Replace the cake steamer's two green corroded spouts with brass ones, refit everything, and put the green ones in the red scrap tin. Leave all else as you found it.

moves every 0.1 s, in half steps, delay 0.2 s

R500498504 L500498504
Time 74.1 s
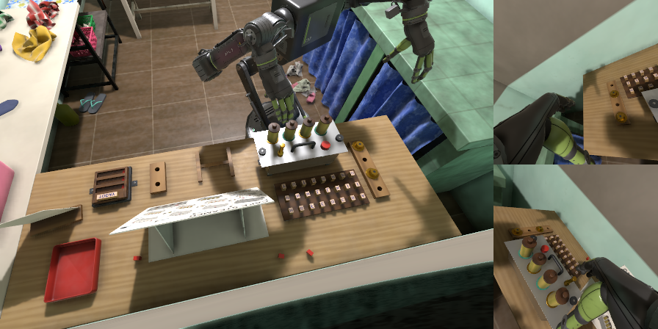C562 R526645381500600501558500419096t515488623i521606624m504606625r487607622l472604602e464647430 L627631408500600500442500581096t515512623i521394624m504394625r487393622l472396602e657609486

hold
Li501500500r500511501l500502501
R500496502 Li502500500m501500500r500542494l502524507
Li502500500m502500500r502563467l506554496
Lr503549448l507560468
Lr502521458l505536455
Ll501510466
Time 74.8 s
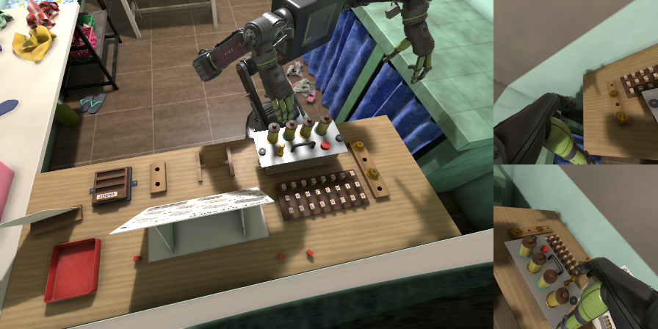C562 R526645381500600501558500419096t515488623i521606624m504606625r487607622l472604602e464647430 L627631408500600500442500581096t515512623i523395624m506394625r489458589l477452596e657609486

hold
Lr500500498l500498495
Lr500500498l500499497
Ri501500500r500489501l500498501 Lr500500498l501500498
Ri502500500m501500500r500458494l502476507 Lr500500498
Ri502500500m502500500r502437467l506446496
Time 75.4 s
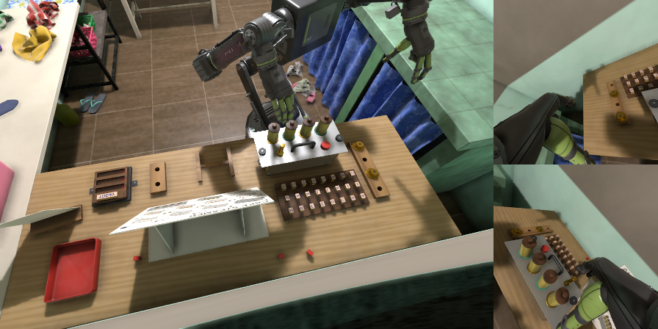C562 R526645381500600501558500419096t515488623i521606624m504606625r487606622l472604602e464647430 L627631408500600500442500581096t515512623i523394624m506394625r490461569l478461560e657609486

Rm502500500r503451448l507440468
Rr502479458l505464455 Lr500499499
Rl501490466
Rl500501485
Rr500500498
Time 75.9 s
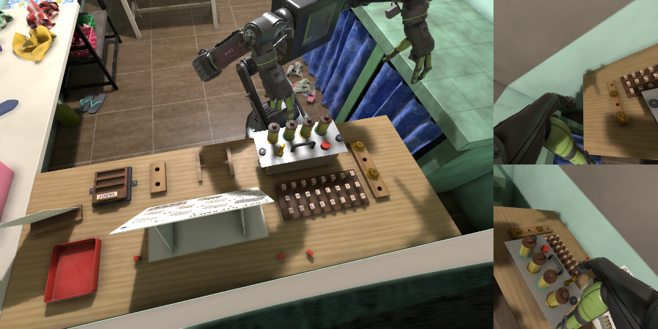C562 R526645381500600501558500419096t515488623i523606624m506606625r490539572l479538569e464647430 L627631408500600500442500581096t515512623i523394624m506394625r490460567l479461560e657609486

Rr500500498l500501497
R502498504r500500498
R504500504r500500498
R506502501502500498500
R510502501502498496500r500501499l501500500e507510493
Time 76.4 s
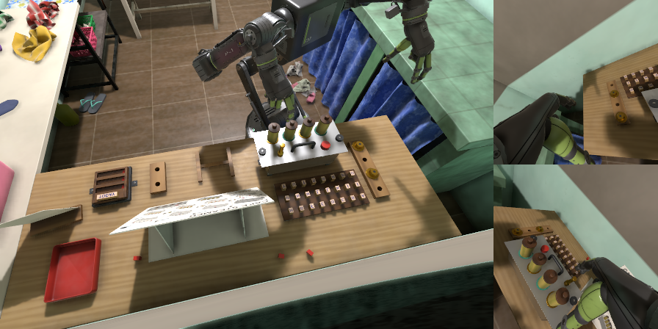C562 R527645381500600501558500419096t515488623i523606624m506606625r490539568l478539560e464647430 L627631408500600500442500581096t515512623i523394624m506394625r490460567l479461560e657609486

R512504501502498496500r500501499e507512493
R516504500502498496500e507508493
R520506502504498496500e509508491
R522506501503496494500e509514491
R526506501503496494500e511512489
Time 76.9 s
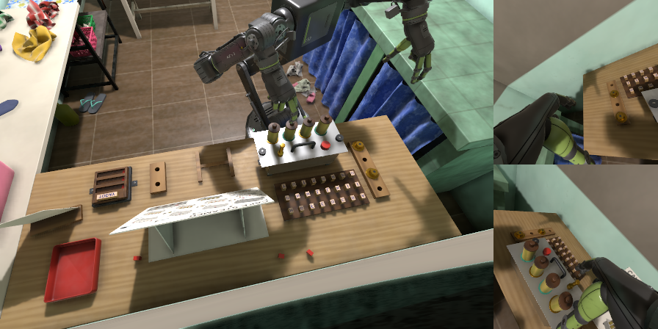C562 R531647381504600503560500420096t515488623i523606624m506606625r490540567l479539560e466648428 L627631408500600500442500581096t515512623i523394624m506394625r490460567l479461560e657609486

R530506500504496496500e516510484
R534504502502494496500e516510484
R538504502501494494500e516510484
R541504503503494494500e520508482
R543500505504492496500e522504479
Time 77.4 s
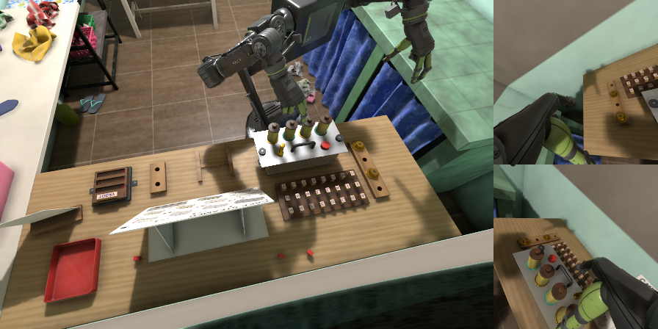C562 R539649380509599506564499423096t515488623i523606624m506606625r490540567l479539560e470650425 L627631408500600500442500581096t515512623i523394624m506394625r490460567l479461560e657609486

R547498505502492496500e518498482
R549498506500492496500e520494482
R549496508500490498500e520492482
R547494509500490498500e522486481
R547492509500492500500e520482482
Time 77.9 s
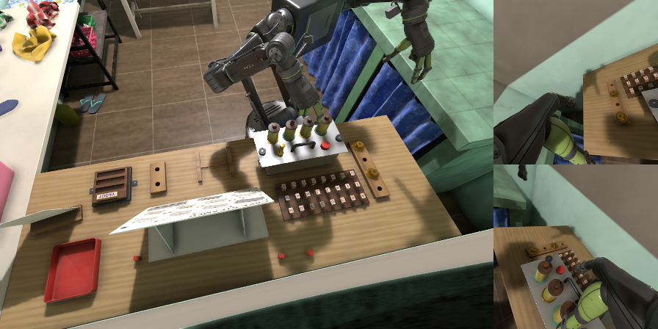C562 R552650381511599509570499428096t515488623i523606624m506606625r490540567l479539560e476650419 L627631408500600500442500581096t515512623i523394624m506394625r490460567l479461560e657609486

R546492511498492500500e518478484
R542490511496492502500e520478484
R540490511496494502500e518474486
R538490512496494502500e515472488
R534490512496494504500e515472490 Le498498498
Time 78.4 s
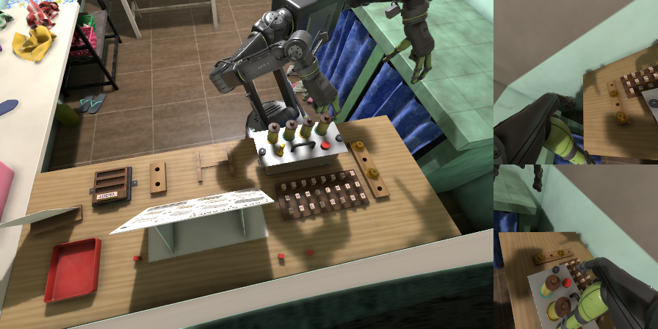C562 R564648383509599508575499434096t515488623i523606624m506606625r490540567l479539560e482644414 L627631408500600500442500581096t515512623i523394624m506394625r490460567l479461560e657609486

R527488509495496505500e513470492 Le494500499
R523488507495498505500e511472495
R519488508495498505500e508472497
R517490506495498505500e508476497
R515490504496500504500e504476500
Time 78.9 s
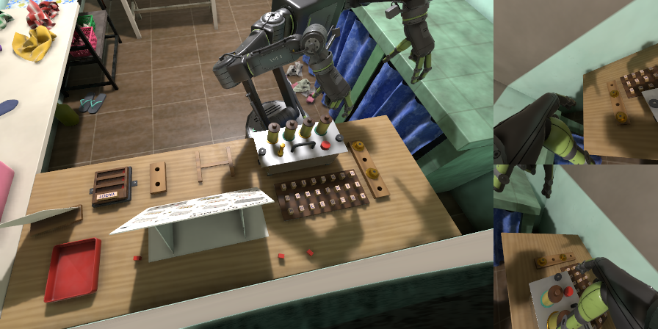C562 R571646385504600504577499436096t515488623i523606624m506606625r490540567l479539560e486636412 L627631408500600500442500581096t515512623i523394624m506394625r490460567l479461560e657609486

R511492505496500504500e506478499
R509492505496500502500e502480502
R506492503496500502500e502482502
Re504492500
R502494504498500502500
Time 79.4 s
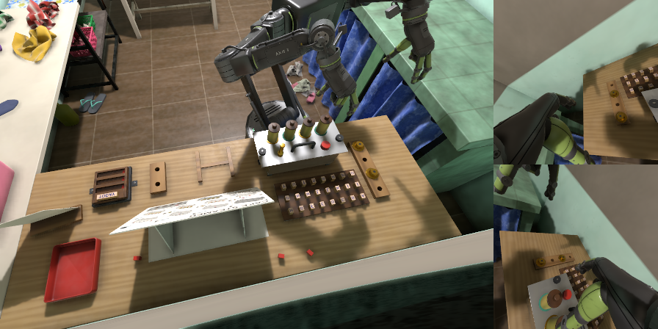C562 R573644385501600501577500437096t515488623i523606624m506606625r490540567l479539560e487630412 L627631408500600500442500581096t515512623i523394624m506394625r490460567l479461560e657609486

hold
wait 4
R500496504
R501494506
hold
hold
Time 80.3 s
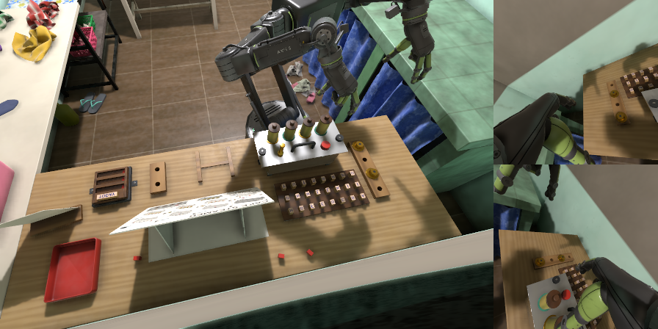C562 R574644385500600500577500437096t515488623i523606624m506606625r490540567l479539560e488629411 L627631408500600500442500581096t515512623i523394624m506394625r490460567l479461560e657609486

hold
R500516502t500510501i500486501m500489500 L497518494500506500500t500490501i500514501m500511500
R502534502t500512501i500485501m500488500e487510506 L494542485500514500500t500488501i500515501m500512500
R502540502498502500500t500514501i500488500m500488500e483508508 L493566473500520500500t500486501i500512500m500512500
R500536502t500512500i501489500m500488500e487512506 L490582467498526500500t500488500i501511500m500512500
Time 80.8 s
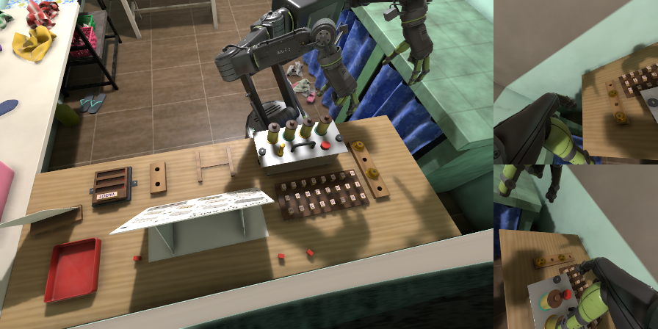C562 R574648385500600501577500437084t515496624i523593626m506597625r490540567l479539560e487630412 L626635406500600500446500584084t515504624i523407626m506403625r490460567l479461560e658611485

R500520504t500512500i501495500m500488500 L488588465498530500500t500488500i501512500m500512500
Rt500505500i500495500m500495500 L490590465500530500500t500488500i500512500m500512500
Rt500504500i500497500m500496500 L490592465500528500500t500489500i500510500m501512500
Rt501513499i499492500m500494499r500500498l500500499 L488590465498528502500t500490500i500505500m501507500
R500498502t500502500i500499500m500498500r500500499l500499500 L488590465498528500500t500498500i500504500m500505500
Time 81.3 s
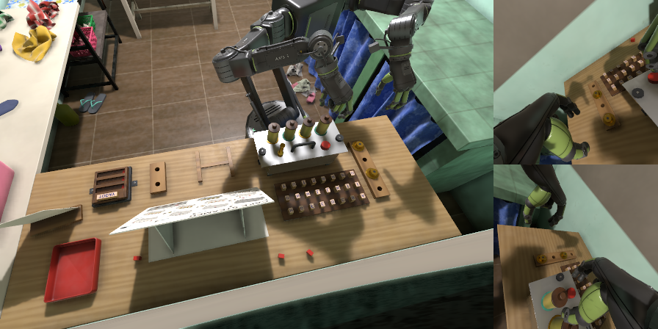C562 R574653385500600500577500436059t515510624i524583625m506584625r490540567l479539560e485632412 L623660395500600500470500595047t515485625i524424626m506422625r490460567l479461560e660626481

L488590463498528500500t500497500m500503500e488564485
Rl500500501 L488588463500528500500t500496499i500503499m500503499r500500499e480566482
L490584467500528500500t501482496i499509498m500509497r500500497l500499498e478552484
L493570473498522500500t500495499i500502499m500503499r500500499l500500499e481534490
L494550481498516500500t500504501i500497501m500498501r500500501l500500501e483518492
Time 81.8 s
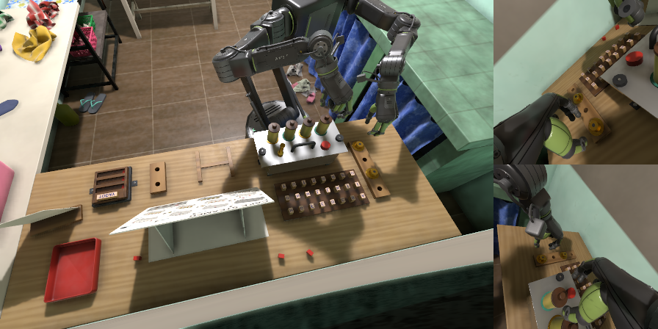C562 R574653385500600500577500436055t515512625i524582625m506582625r490540566l479539560e485632412 L620685385500600501497499600029t515474623i524431624m507430624r490460565l479461559e656642476

L497522492l500500501e489500493
Li500497501e498500500
L502494502498500500500
hold
hold
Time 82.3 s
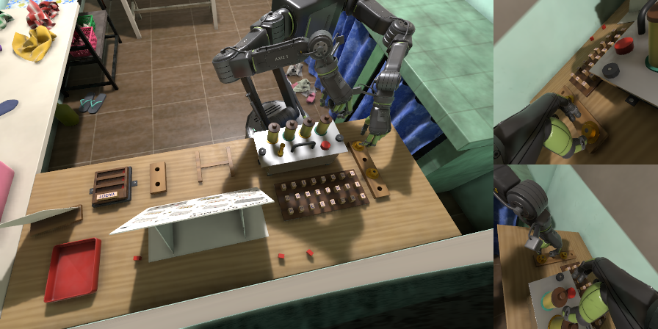C562 R574653385500600500577500436055t515512625i524582625m506582625r490540566l479539560e485632412 L619692382500600500504500600035t515478624i524428626m507428625r490460566l479461559e654644475

hold
hold
L499496506
L501494506
hold
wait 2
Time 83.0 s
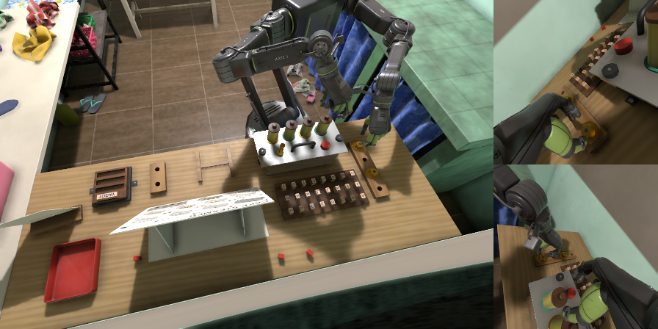C562 R574653385500600500577500436055t515512625i524582625m506582625r490540566l479539560e485632412 L619692382500600500504500600035t515478624i524428626m507428625r490460566l479461559e655644476

R501520506
R501542510 L498498504
R501556508
R502560504
R500558502
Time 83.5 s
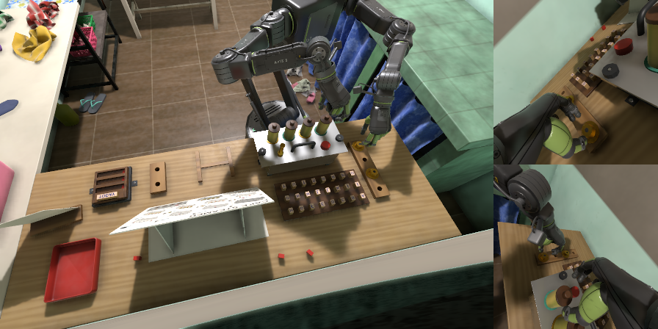C562 R574661386500600500577500436055t515512625i524582625m506582625r490540566l479539560e483635413 L619692382500600500504500600035t515478624i524428626m507428625r490460566l479461559e655644476

R500548502
R500528502
R500508504
hold
hold
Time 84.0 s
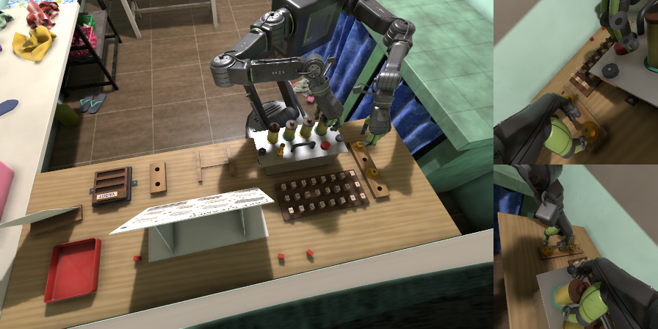C562 R574672386500600500577500436055t515512625i524582625m506582625r490540566l479539560e482638414 L619692382500600500504500600035t515478624i524428626m507428625r490460566l479461559e655644476

Rt500506500i500495500m500495500
R500498502
Rt500505500i500495500m500495500
Rt500504500i500495500m500495500
Rt500504500i500495500m500495500
Rt500504500i500495500m500495500
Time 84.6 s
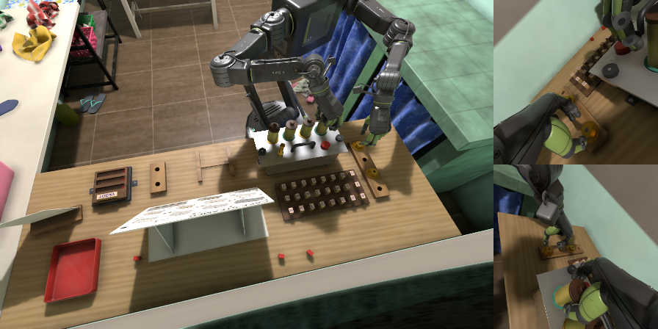C562 R574672386500600500577500436044t515518625i524576626m506576625r490540566l479539560e481638414 L619692382500600500504500600035t515478624i524428626m507428625r490460566l479461559e655644476

Rt500504500i500495500m500495500
Rt500499500i500494500m500495500
Rt500505499i500498499m500498499l500500499
Rt501515497i499495499m500496498r500501498l500500497
Rt502524494i499493498m500493497r500500497l501500497
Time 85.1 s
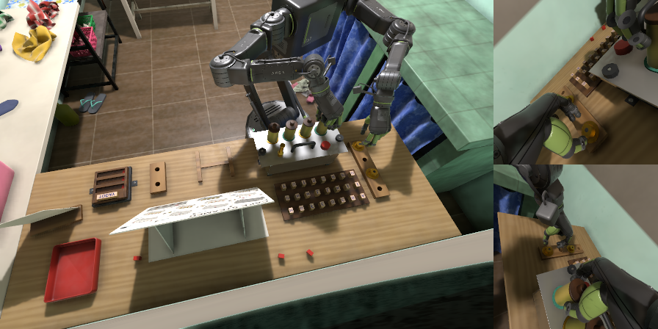C562 R574672386500600500577500436036t515519625i524570626m506570626r490540566l479539560e481638414 L619692382500600500504500600035t515478624i524428626m507428625r490460566l479461559e655644476

Ri499490498m500491497r500500497
Rt501522494i498488497m500489496r500500497l501501497
Ri498488497r500500497
R500494502r500500497l500500498
R500472504r500500497l500500498
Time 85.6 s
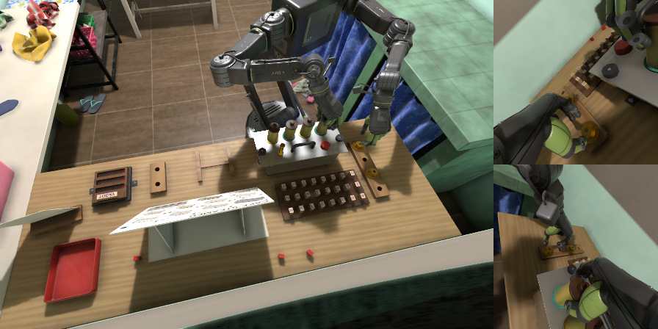C562 R574672386500600500577500436033t515523624i524570625m506571625r490540562l479540555e481638414 L619692382500600500504500600035t515478624i524428626m507428625r490460566l479461559e655644476

R500446504
R502426502r500501498l500501498e511472495
R505420495e517468492
R523448469e534480482
R541488439r500501498l500501499
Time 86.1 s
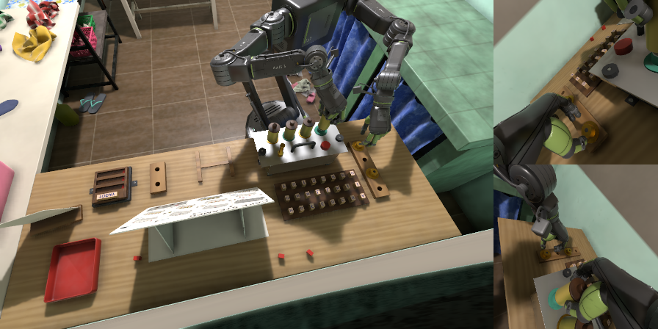C562 R574660386500600500577500436033t515522624i524570625m506571625r490541558l478540552e484633413 L619692382500600500504500600035t515478624i524428626m507428625r490460566l479461559e655644476

R553516421
R551532421
R536552443r499502499
R519566472
R507556491
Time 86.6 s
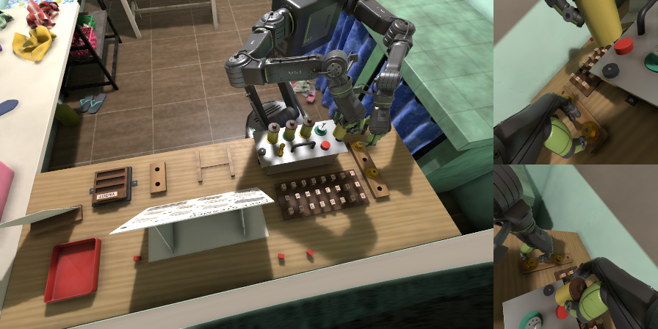C562 R586661368500600500577501436033t515523624i524570625m506571625r490542556l478542551e498634406 L619692382500600500504500600035t515478624i524428626m507428625r490460566l479461559e655644476

R502538500
R500518504
hold
R500498502
hold
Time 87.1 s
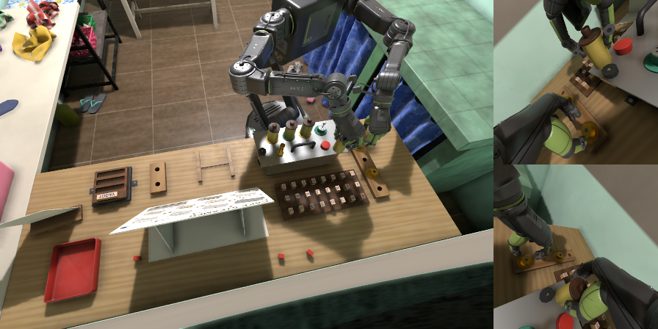C562 R587672365500600500577500436033t515522624i524570625m506571625r490543556l478542551e498637406 L619692382500600500504500600035t515478624i524428626m507428625r490460566l479461559e655644476

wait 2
R500498504t501511498i499494499m500494499
Rt500501500i500499500m500499500
R500498502t500498500i500502500m500502500
Rt500496500i500504500m500504500
Rt500491500i500511500m500511500r500499502l500499501
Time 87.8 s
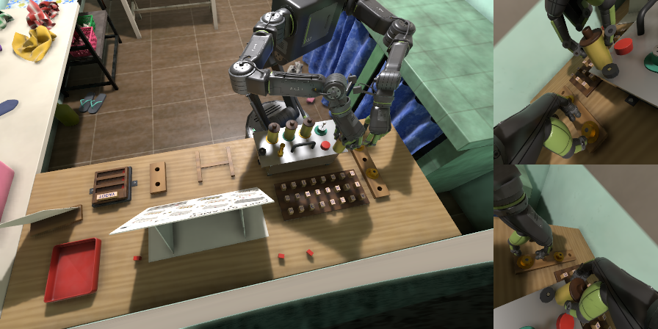C562 R587673365500600500577500436035t515521624i524571626m506571625r490543556l478542551e498637406 L619692382500600500504500600035t515478624i524428626m507428625r490460566l479461559e655644476

Rt500491500r501496504l500500503
Rt500495500m500506500r500499505l500499503
Rr500499503l501498505
Rr500501504l501498504
Rl500500503
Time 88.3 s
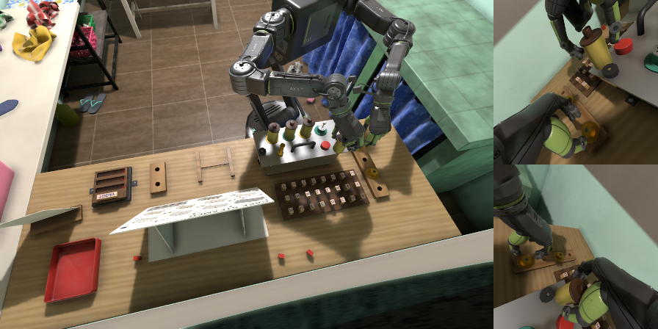C562 R587673365500600500577500436055t515512624i524582626m506582625r490541560l478541554e498637406 L619692382500600500504500600035t515478624i524428626m507428625r490460566l479461559e655644476

R500494504r500501503l500500502
R500472504r500500502
R500446504l501500501e506480499
R500426504r500499501l501500501e512468499
R497420510r500499501
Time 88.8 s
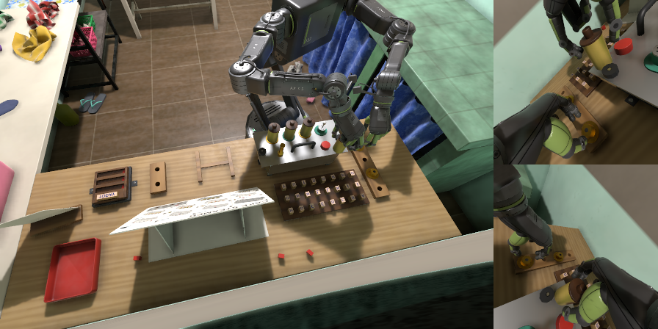C562 R587669365500600500577500436055t515512624i524582626m506582625r490541564l478539559e498635406 L619692382500600500504500600035t515478624i524428626m507428625r490460566l479461559e655644476

R480450539
R460488567
R447512581
R447524583
R463534565
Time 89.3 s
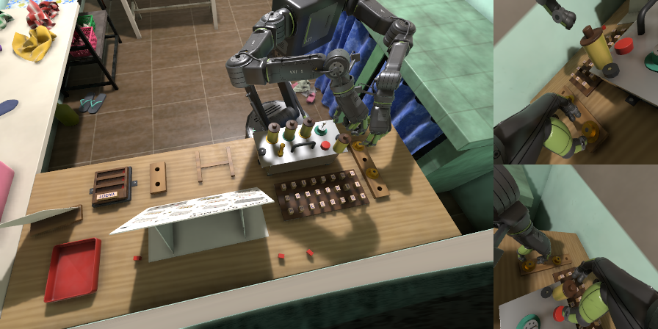C562 R581658375500600499577499436055t515512624i524582626m506582625r490540566l479539559e490633410 L619692382500600500504500600035t515478624i524428626m507428625r490460566l479461559e655644476

R479536541
R492522519
R499506506
hold
hold
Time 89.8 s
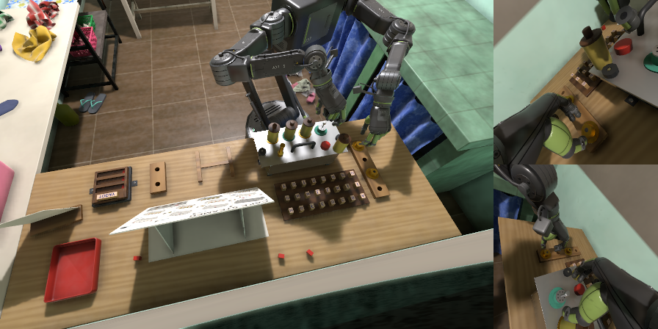C562 R574665387500600499577500436055t515512624i524582626m506582625r490540566l479539559e482636414 L619692382500600500504500600035t515478624i524428626m507428625r490460566l479461559e655644476

hold
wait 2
R500510502t500512500i500488500m500488500
R500522502
R500526502t500511500i499487500m500488500
R500524502t500503500
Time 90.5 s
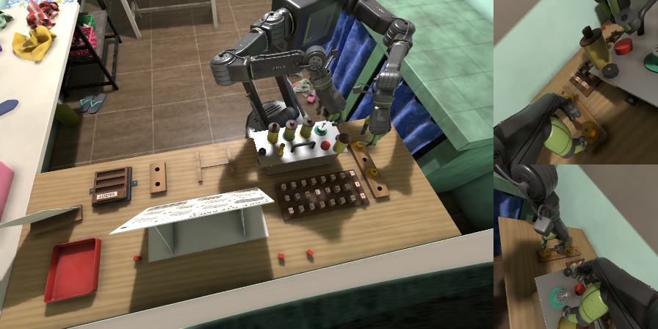C562 R574667386500600500577500436043t515518625i524576626m506576626r490540566l479539559e482637414 L619692382500600500504500600035t515478624i524428626m507428625r490460566l479461559e655644476

R500514504t500503500i500496500m500496500
Rt500504500
Rt500505499i500497499m500497499
R500498502t500502500i500499500m500499500
Rt500504500i500495500m500495500
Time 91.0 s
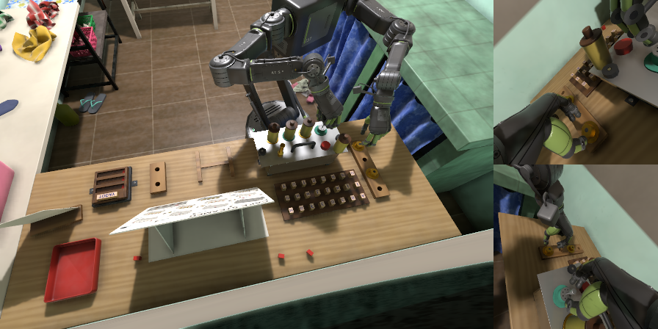C562 R574671386500600500577500436025t515526625i524566626m506566626r490540566l479539559e481638414 L619692382500600500504500600035t515478624i524428626m507428625r490460566l479461559e655644476

Rt500504500
R500498504t500505500i500494500m500495500
Rt500504500i500494500m500495500
R500498502t500504500m500495500
R500498502t500504500
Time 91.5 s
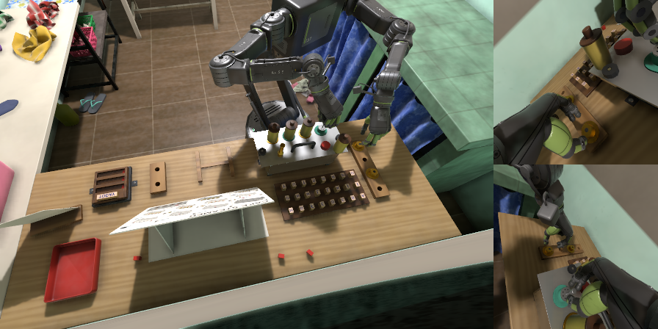C562 R574672386500600500577500436011t515533624i524558626m506559626r490540566l479539559e481638414 L619692382500600500504500600035t515478624i524428626m507428625r490460566l479461559e655644476

Rt500503499i500498499m500498499
Rt500506498i499496498m500497498r500500499l500500499
Rt501510496i499494498m500495497r500500497l500500497
hold
Rr500500497l501500497
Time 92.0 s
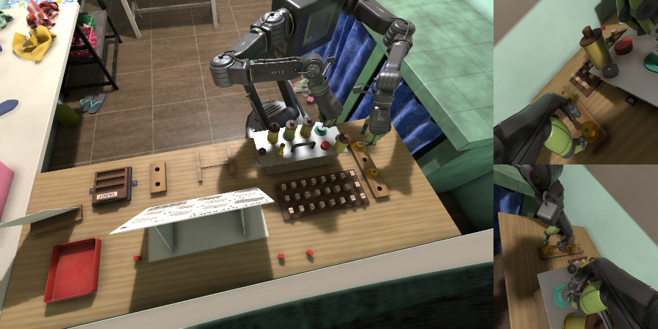C562 R574672386500600500577500436003t515537624i524555625m506556625r490540564l479539558e481638414 L619692382500600500504500600035t515478624i524428626m507428625r490460566l479461559e655644476

Rr500500497
Rl501501498
Rt500508498r500500497l500500498
hold
R500494504r500501497l500500498
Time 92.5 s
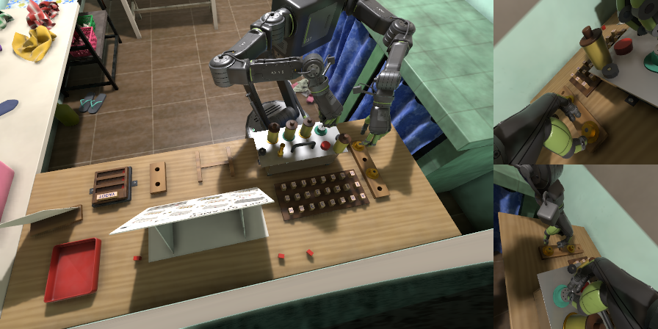C562 R574672386500600500577500436003t516537623i524554625m506556625r490540560l479540554e481638414 L619692382500600500504500600035t515478624i524428626m507428625r490460566l479461559e655644476

R502480504
R511468507e507484495
R532482518r499501499l500501499
R554504530
R554526530500500500500
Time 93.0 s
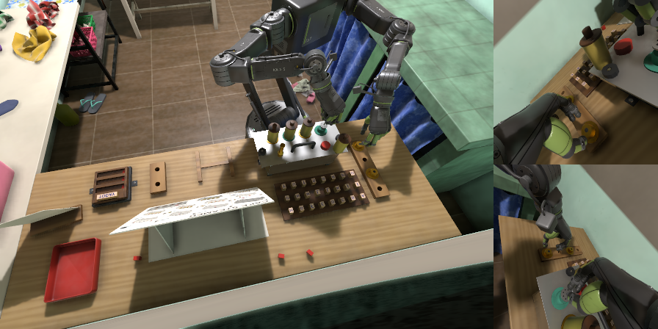C562 R577668388500600500577500436003t515537624i524554625m506556625r490541557l479540552e484635413 L619692382500600500504500600035t515478624i524428626m507428625r490460566l479461559e655644476

R541534521r500501499l500501499
R520530514
R505522507
R498512504
R500502502
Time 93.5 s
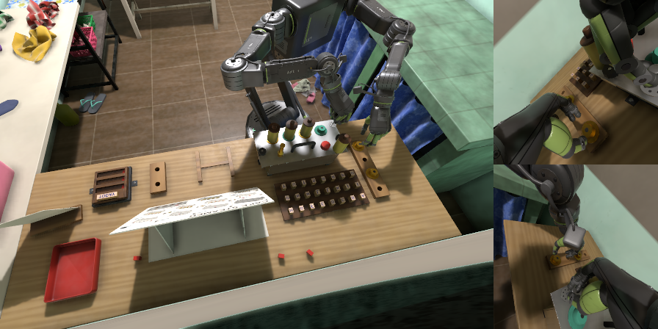C562 R586676392500600500577500436003t515537624i524554625m506556625r490542556l478542551e491637409 L619692382500600500504500600035t515478624i524428626m507428625r490460566l479461559e655644476

hold
hold
R500498502t501507498i499497499m500497499
R500500502t500502500i500499500m500499500
Rt500499500i500501500m500501500
Rt500497500i500503500m500503500
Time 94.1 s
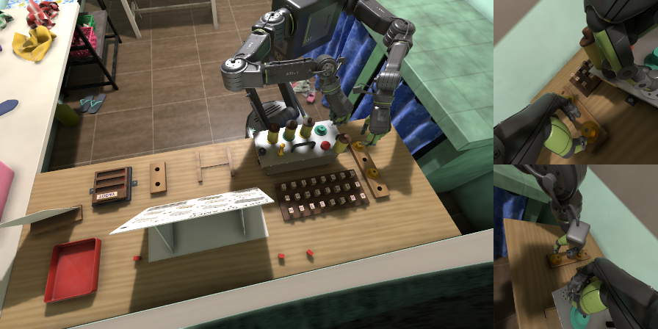C562 R586676392500600500577500436003t515537624i524554625m506556625r490542556l478542551e491637409 L619692382500600500504500600035t515478624i524428626m507428625r490460566l479461559e655644476

Rt500495500i500505500m500505500
Rt500491500i501511500m500509500r500500503l500498504
Rt500494500i500509500m500507500r500499504l500499503
Rt500497500m500504500r500498507l501498506
Rr500500504l501499504
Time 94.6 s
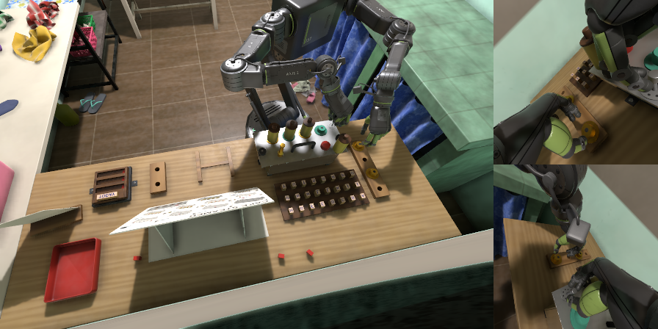C562 R586677392500600500577500436019t515529624i525563625m506564625r490542558l478540553e491637409 L619692382500600500504500600035t515478624i524428626m507428625r490460566l479461559e655644476

Rr500500503l500500503
R500494504t500494500i500506500m500506500r500500502l500500502
R498480502r500500502
R492466499t500495500r500500502
R470472487l501500501
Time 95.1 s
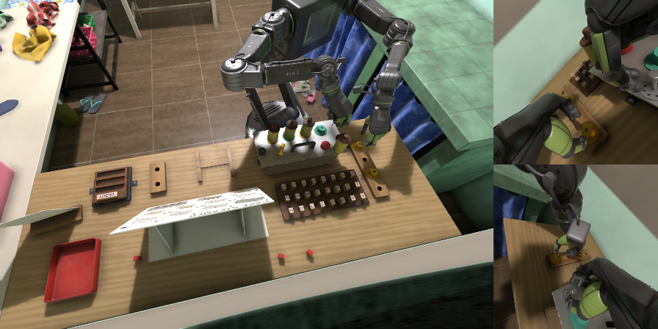C562 R585676392500600500577500436029t515525624i524569625m506569625r490541564l478539558e491637409 L619692382500600500504500600035t515478624i524428626m507428625r490460566l479461559e655644476

R451490476r500499501
R451504476
R462510482
R481506490
R494500499
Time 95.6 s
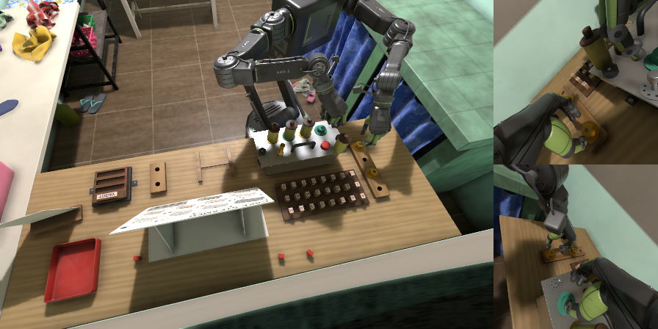C562 R576673387500600500577500436035t515522624i524572625m506572625r490540566l479539560e482638414 L619692382500600500504500600035t515478624i524428626m507428625r490460566l479461559e655644476

hold
hold
hold
hold
hold
hold
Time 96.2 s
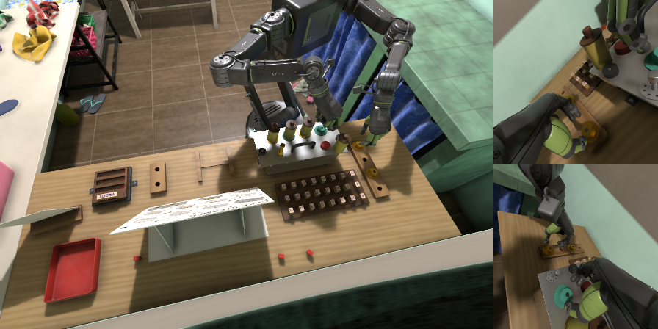C562 R574674386500600500577500436035t515522624i524572625m506572625r490540566l479539560e481638414 L619692382500600500504500600035t515478624i524428626m507428625r490460566l479461559e655644476

R502514502 L502512502
R502532502 L502526500
R500540502 L500538500
R498536502 L500540500
R498522502 L502538502
L502530502
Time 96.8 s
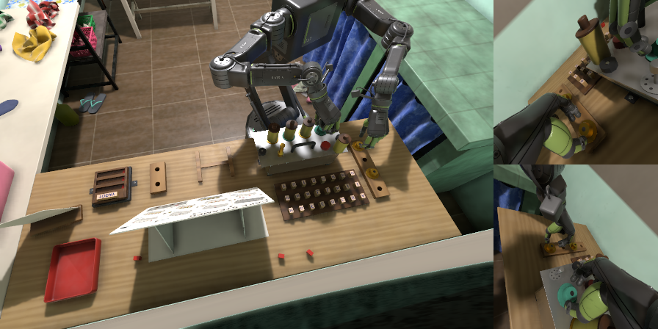C562 R574681386500600500577500436035t515522624i524572625m506572625r490540566l479539560e480640415 L619699382500600500504500600035t515478624i524428626m507428625r490460566l479461559e654648475

L500518502
hold
hold
R500498502t500499501 L500496502
R500492502 L500492504m500498501
hold
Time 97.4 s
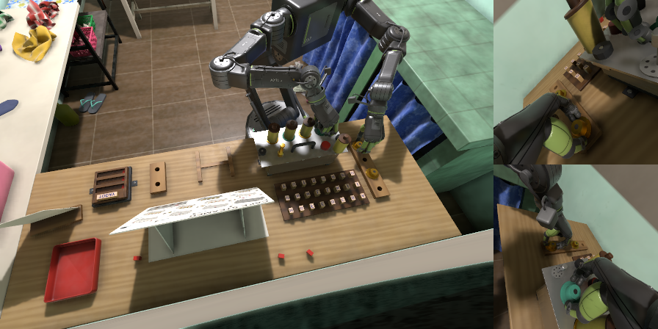C562 R574682386500600500577500436035t515522624i524572625m506572625r490540566l479539560e480640415 L619704381500600499504501600035t515478624i524428626m506429624r490460566l479461559e653650475

hold
L500494502m500501500
Lm500501500
hold
Rt500507499i500496500m500495500 Lt500495500i500505500m500505500
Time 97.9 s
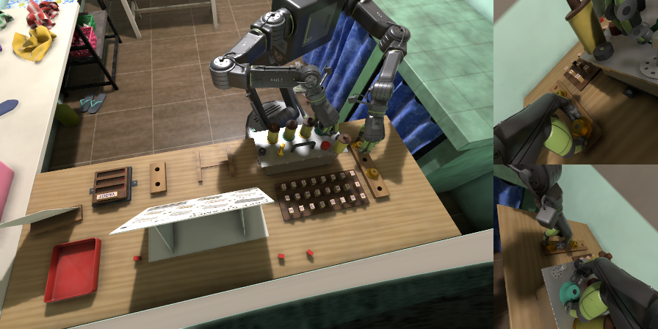C562 R574681386500600500577500436036t515521625i524572625m506572625r490540566l479539560e480640415 L619703381500600500504500600036t515479624i524428626m506427625r490460566l479461559e653650475

hold
Ri500496500m500495500 Li500506500m500505500
Rt500499500i500496500m500495500 Lt500502500i500506500m500505500
Ri500496500m501500500 Lt500502500i500501500m500502500
Ri499495500m500501500 L500498504t501491498i500503499m500502499r500500499
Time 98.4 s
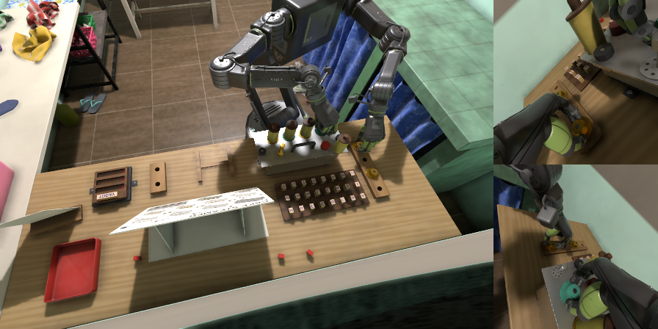C562 R574681386500600500577500436027t515525624i524567625m506567625r490540566l479539560e480640415 L619703381500600500504500600027t515476625i524434626m506434626r490460566l479461559e653650475

Ri499495500 Lt501481496i499505498m500504498r500500497l500500497
Rt501508498i499498499m499496499l500500499 Lt502477494i498510497m499509496l501500497
Rt501515497i499496499m500492498r500500497l500500497 Lt502480494i498511496m499510496r500500497
Rt502518496i499495498m500492497 Lt502480494i498513496m499512496r500500497l501499498
Rt501515497i499493498m500494498r500500497l501500497 Lm500511496r500500497l501499498
